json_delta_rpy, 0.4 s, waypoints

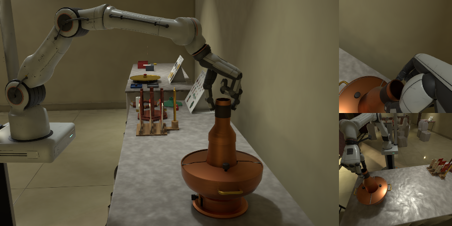R 824 -115 391, 1 3 -100, 100 9 1, 35, tips 20 27 177, 20 103 178, 9 64 88, -14 61 80, -31 59 72. Base. Camera 694 -1281 688, -5 96 -27, 100 5 -1

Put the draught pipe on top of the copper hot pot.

{"arm": {"position": {"x": -6.3, "y": 6.5, "z": 49.2}, "rotation": {"roll": -0.2, "pitch": -0.3, "yaw": -0.5}, "grip": 0.44, "thumb": {"thumb_x": 1.2, "thumb_y": -17.1, "thumb_z": 0.0}, "index": {"index_x": 1.2, "index_y": 19.9, "index_z": 0.1}, "middle": {"middle_x": 0.0, "middle_y": -2.0, "middle_z": 14.1}, "ring": {"ring_x": 0.1, "ring_y": -3.2, "ring_z": 10.9}, "little": {"little_x": 1.1, "little_y": -3.5, "little_z": 7.7}}}
